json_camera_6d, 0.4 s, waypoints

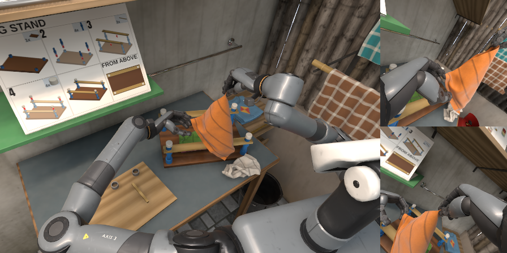R 125 -112 817, -32 37 87, -36 -90 25, 0, tips 16 46 124, 24 55 126, 6 52 126, -13 48 121. L -6 3 921, 90 35 26, -11 76 -64, 36, tips 17 -20 124, 26 -73 125, 6 -73 124, -15 -73 121. Base. Camera 1730, 7 -70 -71
{"right": {"position": [0.125, -0.112, 0.817], "rotation": [-0.874, 0.235, -0.426, -0.364, -0.897, 0.251], "gripper": 0.000, "thumb": [0.016, 0.046, 0.124], "index": [0.024, 0.055, 0.126], "middle": [0.006, 0.052, 0.126], "ring": [-0.013, 0.048, 0.121]}, "left": {"position": [-0.006, 0.003, 0.921], "rotation": [0.418, -0.546, -0.727, -0.113, 0.762, -0.637], "gripper": 0.036, "thumb": [0.017, -0.020, 0.124], "index": [0.026, -0.073, 0.125], "middle": [0.006, -0.073, 0.124], "ring": [-0.015, -0.073, 0.121]}, "base": [0.000, 0.000, 0.000]}

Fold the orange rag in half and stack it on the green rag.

{"right": {"position": [0.125, -0.112, 0.817], "rotation": [-0.874, 0.235, -0.426, -0.364, -0.897, 0.251], "gripper": 0.000, "thumb": [0.021, 0.077, 0.108], "index": [0.023, 0.034, 0.116], "middle": [0.006, 0.040, 0.119], "ring": [-0.012, 0.049, 0.121]}, "left": {"position": [-0.006, 0.003, 0.921], "rotation": [0.417, -0.546, -0.727, -0.113, 0.762, -0.637], "gripper": 0.036, "thumb": [0.017, -0.020, 0.123], "index": [0.026, -0.073, 0.125], "middle": [0.006, -0.073, 0.124], "ring": [-0.015, -0.073, 0.121]}, "base": [0.000, 0.000, 0.000]}
